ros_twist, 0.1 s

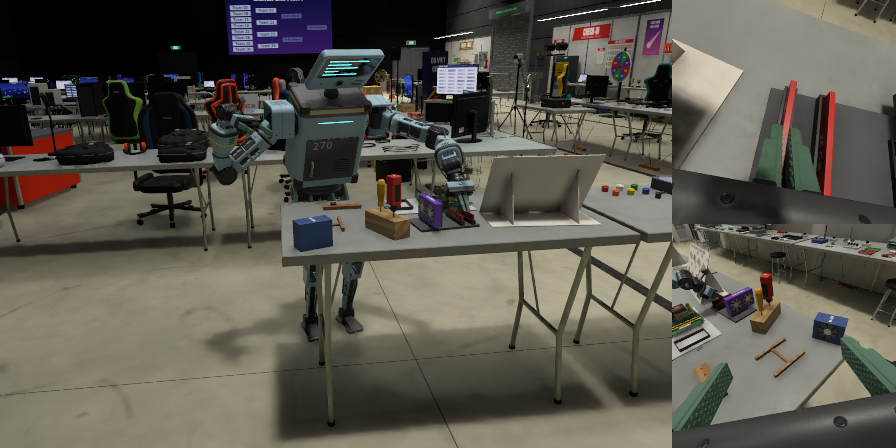R 319 -388 356, 78 50 -36, 59 -79 18, 110. L 746 325 49, 68 -9 -73, -13 -99 0, 6. Base. Camera 2365 -804 611, -90 32 -30, 35 94 -2

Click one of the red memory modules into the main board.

right_twist: {linear: {x: 0.000, y: 0.000, z: 0.000}, angular: {x: 0.00, y: 0.00, z: 0.00}}
right_gripper: {position: 0.110}
left_twist: {linear: {x: 0.000, y: 0.001, z: 0.052}, angular: {x: 0.00, y: 0.00, z: 0.00}}
left_gripper: {position: 0.000}
cmd_vel: {linear: {x: 0.000, y: 0.000}, angular: {z: 0.00}}
